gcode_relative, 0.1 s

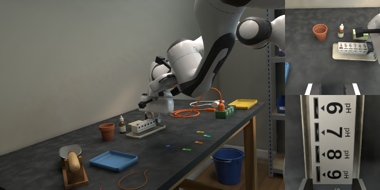R 781 -340 48, 5 25 -97, 98 -21 0, 40. L 625 -146 225, 84 -15 -51, -17 -99 2, 27. Camera 151 728 361, 53 -83 -15, -85 -52 -9

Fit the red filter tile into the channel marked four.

T1 G91 G1 X-0.2 Y0.3 Z-5.0 A0.0 B0.0 C0.0 S29.9
